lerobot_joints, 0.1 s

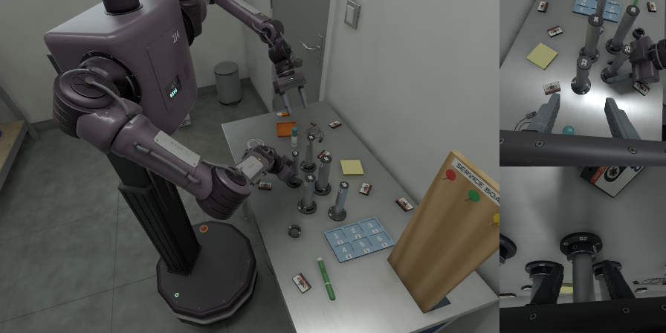R joints 54 5 -114 79 -7 -43 -88, 421 159 40, 50 41 -76, -64 77 0, 52. L joints 80 101 -107 120 -34 10 -124, 400 328 225, 39 -48 -79, -77 -64 0, 59. Torso joints 875. Base. Camera 488 -572 843, -22 66 -71, 97 24 -7
{"right_j1.pos": 54.0, "right_j2.pos": 5.3, "right_j3.pos": -114.3, "right_j4.pos": 79.0, "right_j5.pos": -6.9, "right_j6.pos": -43.1, "right_j7.pos": -88.3, "right_grip.pos": 48, "left_j1.pos": 79.9, "left_j2.pos": 100.6, "left_j3.pos": -107.3, "left_j4.pos": 119.7, "left_j5.pos": -33.6, "left_j6.pos": 10.4, "left_j7.pos": -124.1, "left_grip.pos": 54, "t1.pos": 874.7, "forward.pos": 0.0, "left.pos": 0.0, "turn_left.pos": 0.0}

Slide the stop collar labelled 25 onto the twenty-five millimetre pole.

{"right_j1.pos": 56.2, "right_j2.pos": 8.0, "right_j3.pos": -110.2, "right_j4.pos": 86.0, "right_j5.pos": -12.3, "right_j6.pos": -46.7, "right_j7.pos": -86.8, "right_grip.pos": 48, "left_j1.pos": 79.9, "left_j2.pos": 100.6, "left_j3.pos": -107.3, "left_j4.pos": 119.7, "left_j5.pos": -33.6, "left_j6.pos": 10.4, "left_j7.pos": -124.1, "left_grip.pos": 54, "t1.pos": 874.7, "forward.pos": 0.1, "left.pos": 0.0, "turn_left.pos": 0.0}
